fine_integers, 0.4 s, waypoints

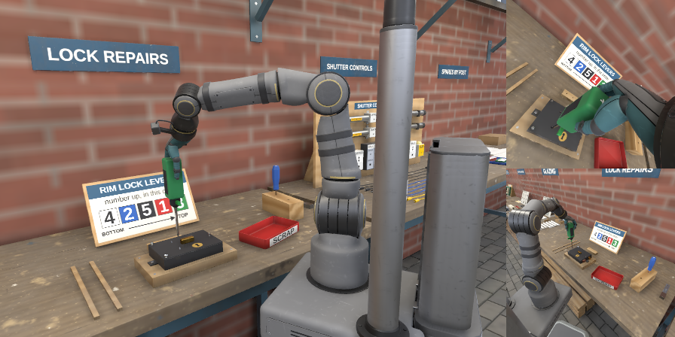R 487 62 1162, 2 6 -100, 82 -57 -2, 36, tips 11 14 105, 21 62 105, 6 63 105. Base. Camera -126 743 1352, 47 -86 -20, -88 -47 -3
48657,6155,116197,-27465,-14350,-636,3617,1137,1364,10474,2053,6184,10541,603,6297,10516,0,0,0

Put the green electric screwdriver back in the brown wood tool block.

48610,6205,116936,-27459,-14358,-630,2167,1351,3304,10070,1963,5279,10337,519,5132,10157,4,2,1
